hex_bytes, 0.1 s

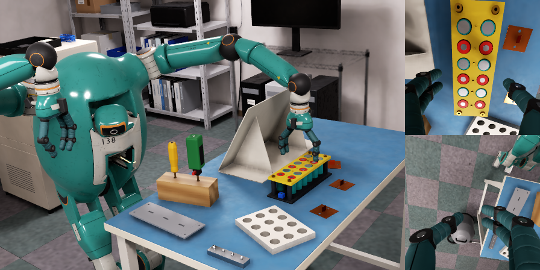R -403 460 1202, 0 100 0, 42 0 91, 28, tips 0 -23 146, 12 22 147, -12 22 147. L 264 676 1548, -1 100 1, 75 2 -67, 99, tips 0 59 145, 12 -57 147, -12 -57 146. Base. Camera 793, -3 35 93, 100 8 0

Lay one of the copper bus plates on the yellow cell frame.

800800800800800800C6B80080080080080080080080080080080080080080080035A8008008008008008008008008008338537CE
